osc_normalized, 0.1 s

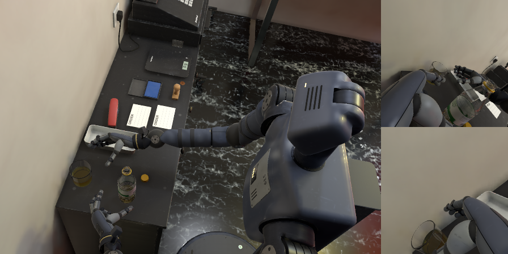R 629 -210 110, 58 74 -34, 79 -62 0, 92, tips 15 -7 125, 21 100 126, 4 100 125, -12 101 122, -28 100 104. L 520 -23 135, -25 -91 -34, -96 26 0, 96, tips 15 12 123, 24 -105 125, 6 -106 125, -10 -40 67, -22 -38 61. Camera 348 472 1281, -3 -60 -80, -98 -14 14

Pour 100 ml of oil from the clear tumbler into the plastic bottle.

[0.032, 0.044, -0.037, 0.002, 0.007, 0.007, -0.62, 0.000, 0.000, 0.000, 0.000, 0.000, 0.000, 0.000, 0.000, 0.000, 0.000, 0.000, 0.000, 0.000, 0.000, 0.000, -0.009, -0.048, -0.032, 0.000, 0.000, 0.000, -0.66, 0.000, -0.006, 0.002, 0.000, -0.006, -0.001, 0.000, 0.018, 0.000, 0.000, 0.000, 0.000, 0.000, 0.000, 0.000]
